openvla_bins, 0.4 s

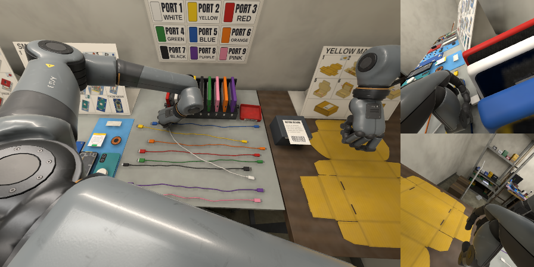R 465 19 469, 9 53 84, -11 85 -52, 13, tips 17 26 108, 26 67 109, 6 44 75, -13 40 67. L -143 -54 699, -5 35 94, 100 -6 8, 0, tips 17 -38 107, 24 -50 109, 6 -44 66, -13 -41 58. Base. Head 18 58. Camera 572, 0 -54 -84

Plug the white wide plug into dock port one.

128 128 128 128 128 128 35 128 128 128 128 128 128 128 128 128 128 128 128 126 134 123 127 127 128 14 127 142 132 130 111 132 128 129 135 128 128 134 128 128 128 128 128
